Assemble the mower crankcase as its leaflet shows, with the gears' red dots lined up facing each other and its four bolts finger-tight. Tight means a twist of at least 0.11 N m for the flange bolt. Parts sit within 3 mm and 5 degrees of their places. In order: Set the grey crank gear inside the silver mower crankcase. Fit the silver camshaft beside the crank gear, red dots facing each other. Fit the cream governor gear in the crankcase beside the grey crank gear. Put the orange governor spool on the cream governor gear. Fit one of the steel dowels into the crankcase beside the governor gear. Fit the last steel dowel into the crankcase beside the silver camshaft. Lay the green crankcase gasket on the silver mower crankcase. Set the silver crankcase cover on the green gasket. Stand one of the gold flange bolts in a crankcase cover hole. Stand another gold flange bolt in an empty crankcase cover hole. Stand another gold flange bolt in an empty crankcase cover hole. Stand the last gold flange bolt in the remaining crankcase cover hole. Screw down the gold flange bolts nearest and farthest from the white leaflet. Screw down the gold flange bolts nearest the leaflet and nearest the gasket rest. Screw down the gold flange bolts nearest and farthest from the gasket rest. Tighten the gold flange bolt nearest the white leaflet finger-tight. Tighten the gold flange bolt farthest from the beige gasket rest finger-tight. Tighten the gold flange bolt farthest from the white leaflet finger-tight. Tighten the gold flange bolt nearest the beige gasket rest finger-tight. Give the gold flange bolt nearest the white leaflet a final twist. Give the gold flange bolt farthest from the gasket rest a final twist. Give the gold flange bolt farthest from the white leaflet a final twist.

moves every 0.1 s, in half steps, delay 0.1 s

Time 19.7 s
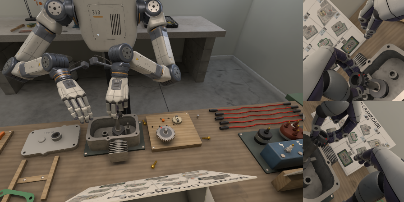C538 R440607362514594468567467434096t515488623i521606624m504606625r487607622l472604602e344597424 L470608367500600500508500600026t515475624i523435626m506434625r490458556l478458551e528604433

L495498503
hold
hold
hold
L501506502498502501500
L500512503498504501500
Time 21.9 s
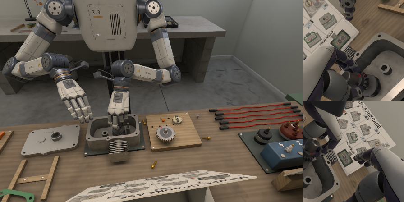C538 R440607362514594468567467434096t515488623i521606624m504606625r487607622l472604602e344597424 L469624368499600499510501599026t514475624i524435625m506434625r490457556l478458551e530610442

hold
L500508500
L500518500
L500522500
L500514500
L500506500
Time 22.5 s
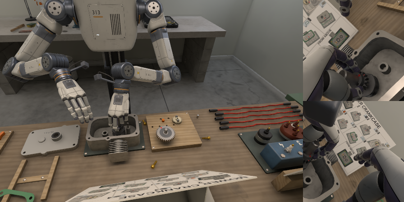C538 R440607362514594468567467434096t515488623i521606624m504606625r487607622l472604602e344597424 L469627368499600499510501599026t514475624i524435625m506434625r490457556l478458551e531610444

hold
hold
L500500500t502488498i499507498m500504499
Lt501496499i500502499m500502499
Lt500501500i500499500m500499500
Lt500503500i500497500m500497500
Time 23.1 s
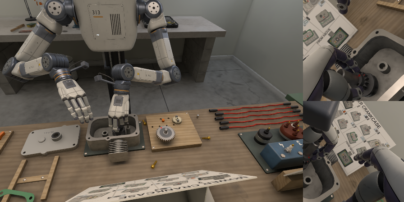C538 R440607362514594468567467434096t515488623i521606624m504606625r487607622l472604602e344597424 L469628368499600499510501600028t514477624i524435625m506433625r490457556l478458551e531611444

Lt500505500i500495500m500495500
Lt500509500i500487500m500490500r500502503l500501504
Lt500506500i500490500r500503504l500501503
Lt501503500r500502506l501502506
Lr500500504l501500503
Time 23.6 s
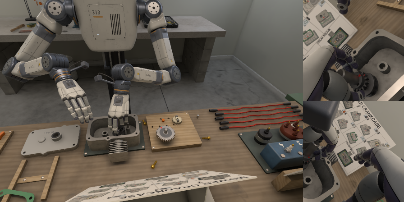C538 R440607362514594468567467434096t515488623i521606624m504606625r487607622l472604602e344597424 L469627368499600499510501599047t514484624i524422626m506423625r490460560l478460555e531611444

Lr500500503l500500503
Lt500499500r500500502l500500502
L501490502r500500502
L501478502r500500502
L500466500r500500502l501500501
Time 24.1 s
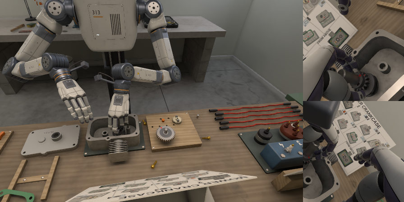C538 R440607362514594468567467434096t515488623i521606624m504606625r487607622l472604602e344597424 L469626368499600499510501600046t515484624i524422625m506422625r490460564l478460558e531610444

L499462498
L499472498
L500486500l500501501
hold
hold
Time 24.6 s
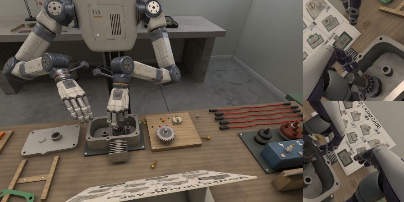C538 R440607362514594468567467434096t515488623i521606624m504606625r487607622l472604602e344597424 L469620368499600499510501600046t515484624i524422625m506422625r490460566l479461560e530609441

hold
R459494490500500503500 L502468499500498500500t500512500i499488500m500488500
R419490481499500508500 L504438499500496500500t500524500i499477500m500476500
R391496477497502510500 L516440499500486500500t500523500m500476500
R397508479499502508500 L527466500502476499500t500516499e502488486
R434508485 L540488498500466500500i500494499e506496498
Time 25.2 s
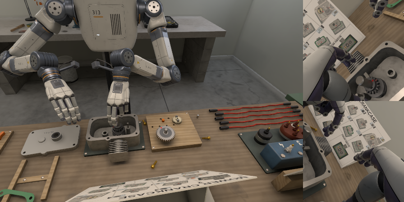C538 R424607359509594467568470434096t515488623i521606624m504606625r487607622l472604602e330586430 L472611368499600499503501600092t515507625i523400626m506399626r490460566l478461560e529606436

L547498497500464500500
L549504497498464501500
L548504498494464502500
L544504501490464502500
R498500501 L540506501485466503500
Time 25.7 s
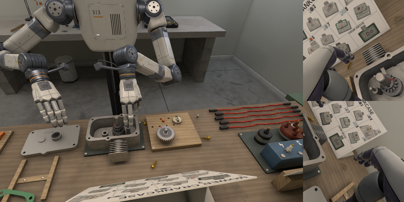C538 R419607357508594467569471433096t515488623i521606624m504606625r487607622l472604602e328584432 L483610367498600496472504596096t515510624i523396625m506396625r490460566l478461560e531608440

L540508501483468504500
L542508500483468504500
L540510498486468505500
L539510500491468504500
L538510498497468502500
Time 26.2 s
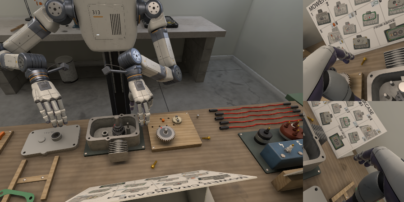C538 R418607357508594467569471433096t515488623i521606624m504606625r487607622l472604602e328584432 L493612367497598482446514583096t515510624i523396625m506396625r490460566l478461560e532611446

L539512497504468502500
L540514494513468501500e491496484
L538514495517468500500e488492476
L539512492517468500500e475496478
L540512494516468501500e422522496
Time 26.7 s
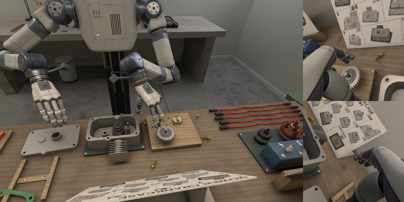C538 R418607357508594467569471433096t515488623i521606624m504606625r487607622l472604602e328584432 L503615366500599489425507565096t515510624i523396625m506396625r490460566l478461560e529611444

L541516496514466502500e403528505
L542524500513464501500e413520505
L547524497507462500500e444508497
L548526498504462499500e463504496
L549526497502462499500e478500496
